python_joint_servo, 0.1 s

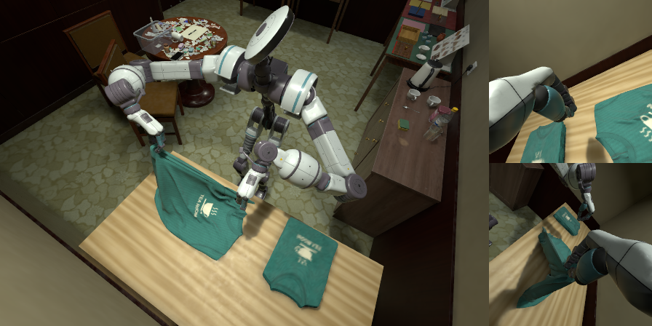R joints 94 65 -51 113 110 -79 -48, 613 -257 1204, 22 0 -98, -1 100 0, 0, tips 16 58 149, 32 72 156, 7 78 158. L joints 73 53 -45 138 33 -99 68, 619 199 1110, 23 1 -97, -96 -14 -23, 0, tips 16 -50 153, 29 -54 149, 7 -61 151. Torso joints 487. Base. Camera 985 370 2012, -51 -24 -83, -49 87 5
right.servo_j([1.640, 1.143, -0.883, 1.970, 1.923, -1.387, -0.830])
right.gripper.move(0.000)
right.move_thumb(0.016, 0.058, 0.149)
right.move_index(0.032, 0.072, 0.156)
right.move_middle(0.007, 0.078, 0.158)
left.servo_j([1.276, 0.929, -0.777, 2.415, 0.580, -1.733, 1.180])
left.gripper.move(0.000)
left.move_thumb(0.016, -0.050, 0.153)
left.move_index(0.029, -0.054, 0.149)
left.move_middle(0.007, -0.061, 0.151)
torso.move(0.487)
base.move(0.000, 0.000, 0.000)

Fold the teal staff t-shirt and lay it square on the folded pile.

right.servo_j([1.644, 1.152, -0.877, 1.966, 1.921, -1.388, -0.832])
right.move_thumb(0.026, 0.085, 0.135)
right.move_index(0.029, 0.044, 0.143)
right.move_middle(0.007, 0.055, 0.147)
left.servo_j([1.277, 0.925, -0.781, 2.416, 0.577, -1.738, 1.181])
left.move_thumb(0.025, -0.089, 0.133)
left.move_index(0.029, -0.043, 0.143)
left.move_middle(0.006, -0.055, 0.148)
